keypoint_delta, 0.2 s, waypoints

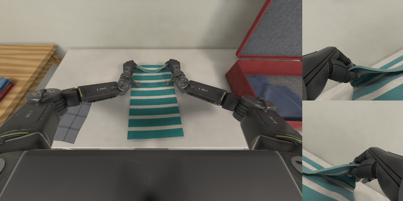R 104 480 540, -31 59 74, -3 -79 62, 0, tips 13 39 105, 20 47 107, 1 45 107, -11 38 102, -23 40 92. L -100 480 531, 25 59 77, 3 79 -61, 0, tips 13 -32 105, 18 -43 106, 3 -45 107, -11 -38 102, -24 -40 92. Base. Head 0 60. Camera 1285, 0 87 50, 100 0 0

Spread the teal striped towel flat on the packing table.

R501501500498499499498498499t503530484i496480491m502489495r500499499l500501500 L498499501501502499502502500t503469485i498515493m501510495r500500500l500500500 B499500500 E496498
